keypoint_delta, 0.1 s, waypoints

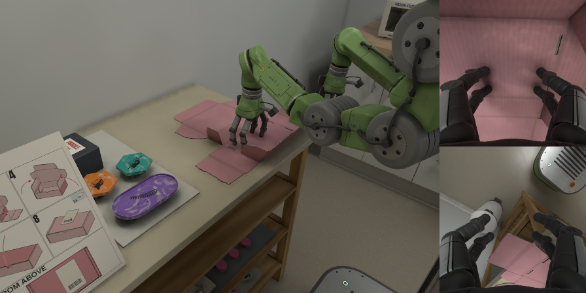R 381 570 1051, -6 100 5, -14 4 -99, 70, tips 19 -44 147, 18 42 147, -18 42 147, -18 -43 147. L 98 586 905, 0 100 1, -65 1 -76, 76, tips 18 46 146, 18 -46 146, -18 -45 146, -18 47 146. Base. Camera 603, 1 57 82, 100 -1 0

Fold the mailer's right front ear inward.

R497500502503501503500500493t500499500i500504500m500504500r500496500 L499515498502500497502501497t500500500i500499501m500498500r500499502 B500500500
